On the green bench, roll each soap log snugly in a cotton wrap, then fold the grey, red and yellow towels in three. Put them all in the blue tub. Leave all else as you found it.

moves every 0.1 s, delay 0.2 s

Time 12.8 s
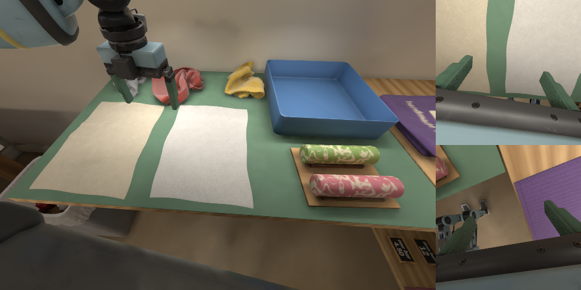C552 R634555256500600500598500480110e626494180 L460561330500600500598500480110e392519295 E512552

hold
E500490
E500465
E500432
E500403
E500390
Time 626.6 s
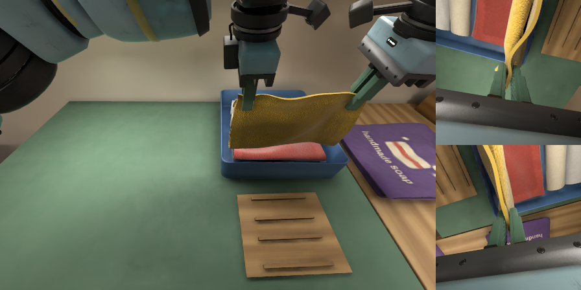C548 R568550320495599515500485599007e626526266 L517548320505599515500515401010e443514292 E500548

R503514504 L503514504
R502510503501500500500 L502511503
R501506502 L501506501
hold
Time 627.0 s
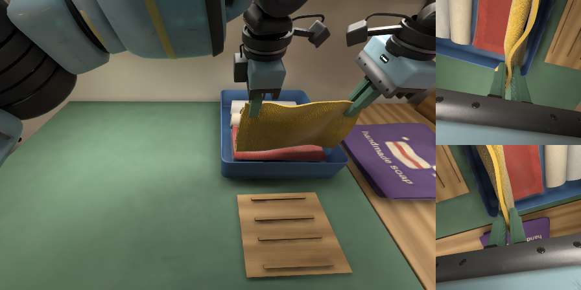C548 R570556322495599515500485599007e628528265 L520555322506599516500516401010e444517292 E500548

R500500500
hold
hold
hold
hold
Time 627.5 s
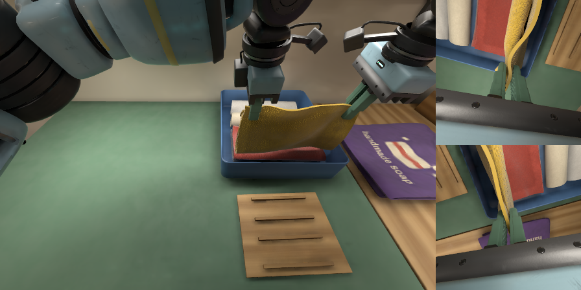C548 R571557323495599516500484599007e628528265 L520556323506599516500516401010e444517293 E500548

R500503500 L500502502
R500506501 L500505503
R500508502 L500508504
R500509503 L500509504
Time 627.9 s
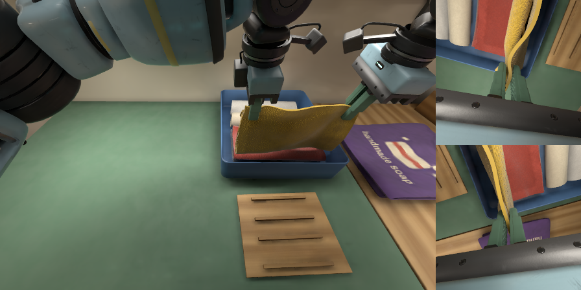C548 R571558323495599516500484599007e628529265 L520557323506599516500516401010e444518293 E500548

R500510504 L500510505
R500511505 L500510507
R500512507 L500511508
R500513509 L500512509
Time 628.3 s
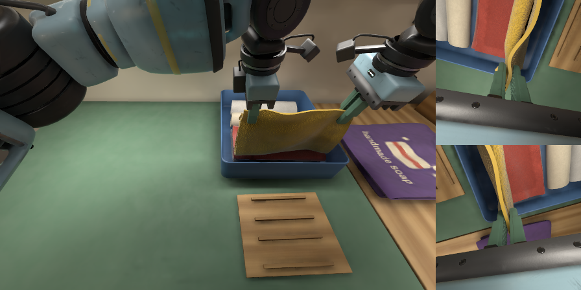C548 R571563324495599516500484599007e628531265 L520561326506599516500516401010e445520293 E500548

R500512512 L500513510
R500511512 L500512511
R500511512 L500512511500500500500
R500511512 L500512511
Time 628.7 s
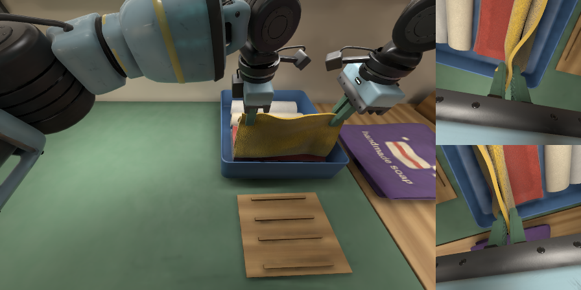C548 R571568329495599515500485599007e627533267 L520566330506599516500516401010e446524294 E500548

R500511513500500500500 L500512511
R500511513 L500511512499500500500
R500510512 L500511512
R500511512500500500500 L500511511
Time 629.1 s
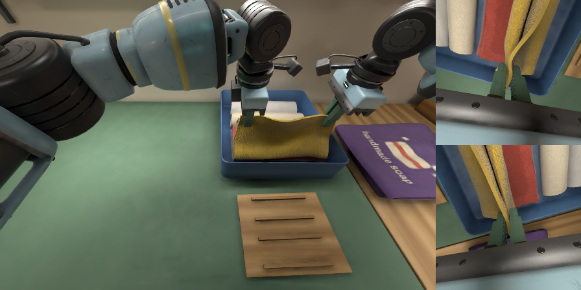C548 R571573334494599515500485599007e624535270 L520572335506599515500515401010e448527295 E500548

R500511512 L500511511500500500500
R500511512500500500500 L500512511
R500511512499500500500 L500512511499500500500
R501512511e494500506 L500512511
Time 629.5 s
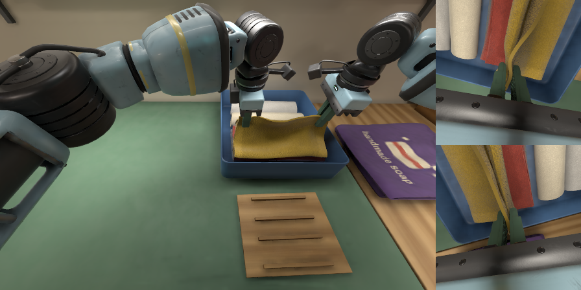C548 R571578340494599514500486599007e622537273 L520577340506599514500514401010e450530295 E500548

R500512511 L500512510
R500511510500500500500 L500512510499499500500
R500511509499500500500 L500511509
R501511509 L500510508
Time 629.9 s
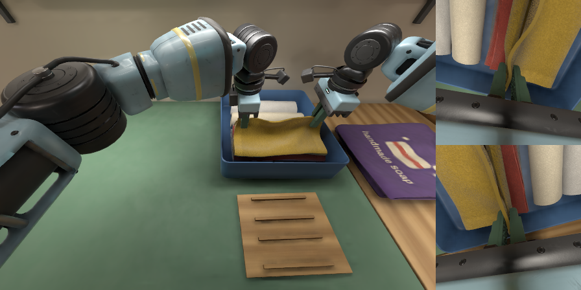C548 R571583344494599513500487599007e619538275 L520582345506599512500512401010e454534295 E500548

R500509508 L500509507500500500500
R500508506500500499500 L500508506
R500507505 L500506505
R500505504499500500500 L500505505499500500500
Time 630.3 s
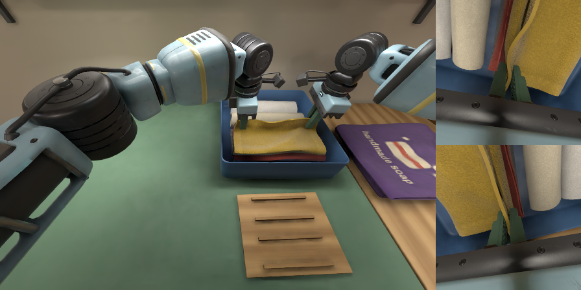C548 R571587348495599511500489599007e617539277 L520586348505599511500511401010e456536294 E500548

R500503502
hold
L500500500
hold
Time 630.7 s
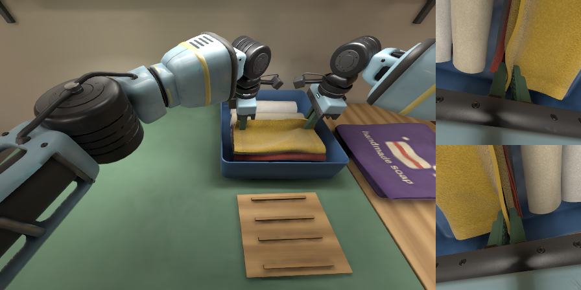C548 R571589349495599510500490599007e616540278 L520587349505599510500510401009e458537294 E500548

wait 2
R500499503500500500510 L500500502500500500507
R500499505500500500518 L500500504500500500516
R500500505 L500500505
R500499505500500500509 L500499505500500500508
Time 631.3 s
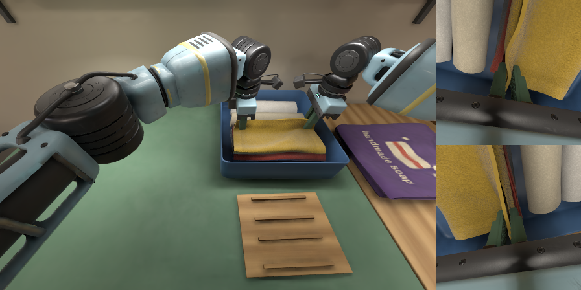C548 R571588350495599510501490599023e615540279 L520587350505599510500510401020e459537293 E500548

R500498505 L500498504
R500497505 L500497504
R500493504 L500493504501500500500
R500488503501499501500 L501488504501500499500
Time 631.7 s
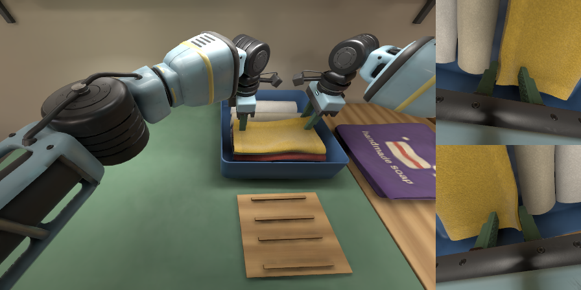C548 R571588352495599510501490599034e613540280 L520587351506599510500510401034e461537293 E500548

R500484503 L500484503501500498500
R500483502501500501508 L500483502501501498508e497488500
R499481500502500501500 L499481500502501497500
R501480496502500501514 L497481497502500496511
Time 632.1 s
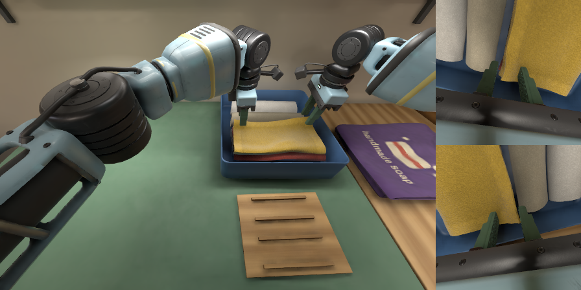C548 R571582353494599511500489599034e612537281 L520581353508599511500511401034e461533293 E500548

R501480491503500502500 L496481493503500495500
R501480488503500502509e512491490 L494482489504501495509
R501480484503500502500e515491486 L492482485504501494500
R501481481503500502506 L490482481504501494506
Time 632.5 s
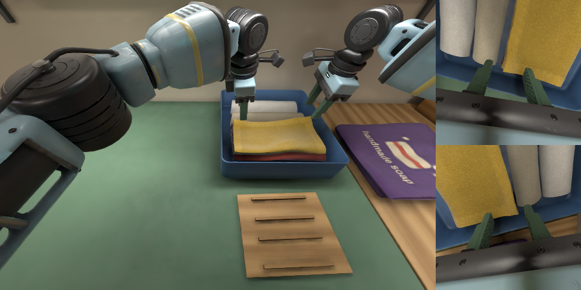C548 R571574351491598515500485599057e616534277 L519573351513598516500516401057e450529294 E500548

R501482479503500501500 L489484479504501494500
R502484478503499501506 L488486478503501494506
R502486477 L486486478502501495500
R502487477501500501507 L485488478501501497507
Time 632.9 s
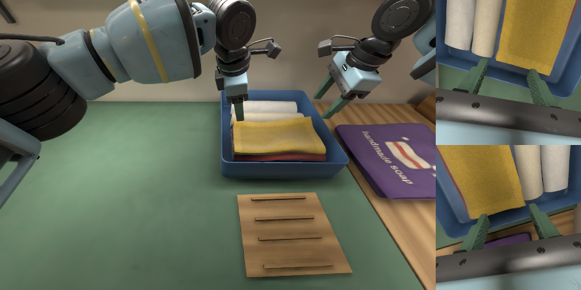C548 R572566342489597520500480598071e623532271 L514566342522595522500523403071e433527295 E500548

R502489477501500501500 L484489478501501498500e473494495
R502490477501500501506 L483490477500501498506e475491494
R502492477500500501500 L482491477e474494493
R502494478499500501506 L481493478499500500506
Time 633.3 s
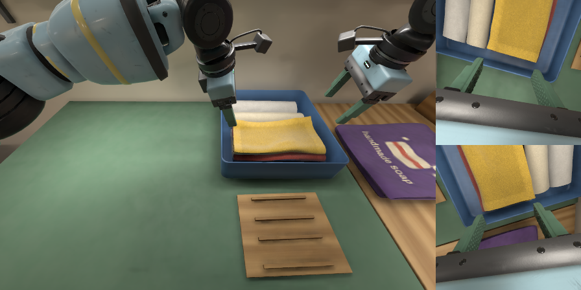C548 R573560332488597523500477597084e629531264 L507560332527593524500525403084e420524293 E500548

R501495478499499501500 L481494478
R501496479500499501504 L480495479499500500504
R501496479e509496485 L479496479
R501497480500500501503e509497485 L479497480499500501503
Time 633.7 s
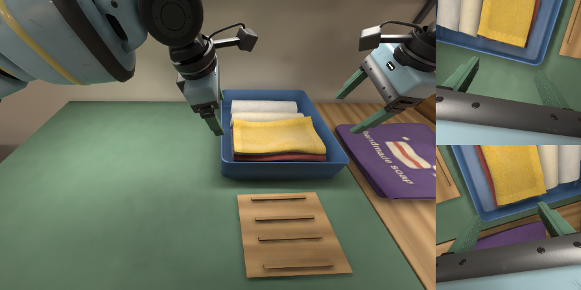C548 R573557322486596522500477597094e633531258 L499557322528593524500525403094e410523290 E500548

R501498481 L479497481
R502499482499500501504 L479497482500500501503
R501499483500500501500 L480499483
R501499483 L480499484499500501503
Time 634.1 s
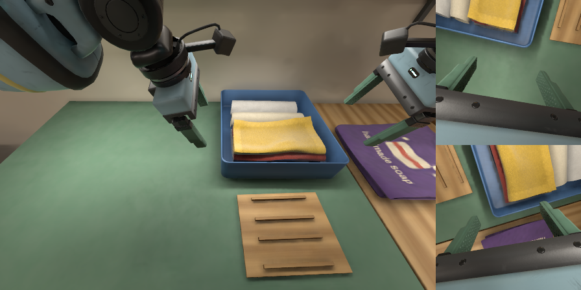C548 R574556314485596523500477597101e636531253 L490556314527593523500524403100e400523285 E500548

R500499484 L480499484499500501500
R501500485500500501505 L481499485500500501503
R501500486 L482500486e483498488
R501500487 L483500487500500501500
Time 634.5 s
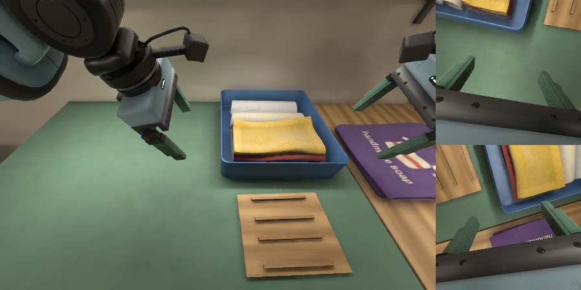C548 R574556307484596523500476597106e639532248 L481556307526594523500524403106e392524281 E500548

R500500488500499500500 L483500488
R500500489500499501504 L485501489500500501504
R500500490 L487501490
R501500492 L489500492
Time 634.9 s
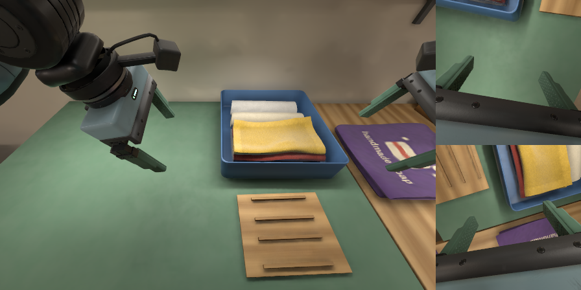C548 R575556301483596524500476597110e641532244 L473556301525594524500525403110e385524276 E500548

R500500495500500500500 L493500496
R500500499 L498500499
hold
hold
